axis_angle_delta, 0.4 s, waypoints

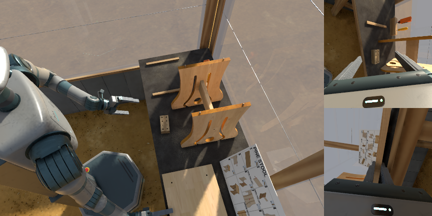R 290 -503 727, 90 -43 0, 0 0 -100, 21. L 451 111 912, 74 -27 -62, 58 -21 79, 128. Base. Camera 255 -568 2099, 25 41 -88, 80 -59 -5

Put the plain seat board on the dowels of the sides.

right position: -0.7 0.3 0.3; rotation: 0.00 -1.00 -0.01 0.4; gripper: 0.0
left position: 0.0 0.0 0.0; gripper: 12.8
base: 0.0 0.0 0.0
